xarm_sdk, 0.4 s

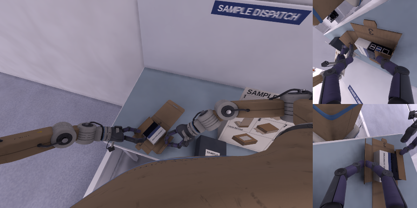R 216 -127 33, 2 67 -75, 77 46 43, 0, tips 0 -7 145, 0 6 145. L 287 -9 67, -11 -84 -53, 81 24 -54, 57, tips 0 36 146, 0 -37 147. Base. Head -18 57. Camera 80 -22 643, 52 -17 -84, -31 -95 0
right.set_servo_cartesian([215.6, -126.9, 33.4, 149.8, -30.4, 137.5])
right.set_gripper_position(0)
right.move_thumb(0.0, -6.8, 145.0)
right.move_index(0.0, 5.6, 145.4)
left.set_servo_cartesian([286.8, -9.5, 66.8, -134.5, 40.4, 139.9])
left.set_gripper_position(383)
left.move_thumb(0.0, 36.3, 145.7)
left.move_index(0.0, -37.2, 146.7)
base.move(0.0, 0.0, 0.0)
head.move(-17.9, 57.0)

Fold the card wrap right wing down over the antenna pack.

right.set_servo_cartesian([224.9, -121.7, 48.4, 162.0, -32.5, 131.4])
right.set_gripper_position(3)
right.move_thumb(0.0, 14.6, 133.0)
right.move_index(0.0, -24.5, 125.2)
left.set_servo_cartesian([286.6, -9.0, 61.4, -134.2, 39.7, 140.1])
left.set_gripper_position(487)
left.move_thumb(0.0, 51.8, 146.5)
left.move_index(0.0, -37.5, 146.7)
base.move(0.1, 0.0, 0.0)
head.move(-17.8, 57.0)
